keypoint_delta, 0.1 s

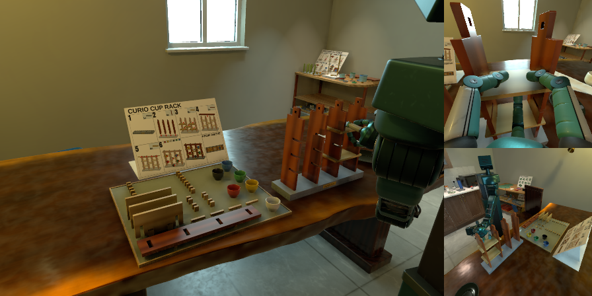R 510 377 1103, -29 3 96, 84 48 24, 37, tips 0 -28 153, 23 13 152, -23 13 153. Base. Camera 605, 1 39 92, 100 -2 0

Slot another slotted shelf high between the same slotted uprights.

R508500485504502502496498500t500503500i499500500m501499500 B500500500
